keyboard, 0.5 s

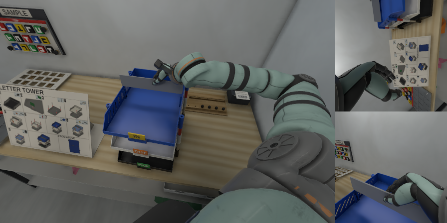R -40 334 460, -65 75 12, 13 -5 99, 0, tips 13 33 105, 18 46 105, 3 45 105. L -484 274 195, -67 71 21, -39 -10 -91, 28, tips 13 -19 105, 18 -59 106, 3 -59 105. Base. Head -34 46. Camera 670, 1 73 68, 100 -2 0

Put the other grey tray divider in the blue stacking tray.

R> a1 f13 w1 j2
